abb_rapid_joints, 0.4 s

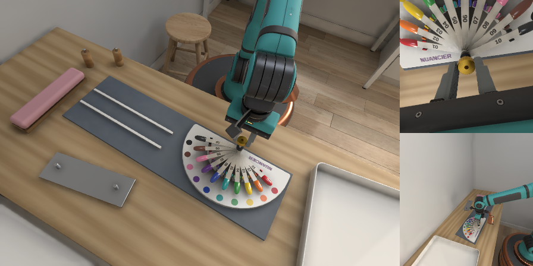R joints 2 -5 115 0 69 -166, 588 -15 98, 0 0 -100, -27 -96 0, 26. Camera 959 -98 653, -55 -5 -84, -20 98 7
MoveAbsJ [1.6,-4.6,115.5,-0.1,69.2,-166.0], vmax, fine, tool0;
g_MoveTo 26.0;

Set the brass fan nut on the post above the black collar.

MoveAbsJ [1.5,-4.4,115.9,-0.1,68.6,-165.9], vmax, fine, tool0;
g_MoveTo 17.9;
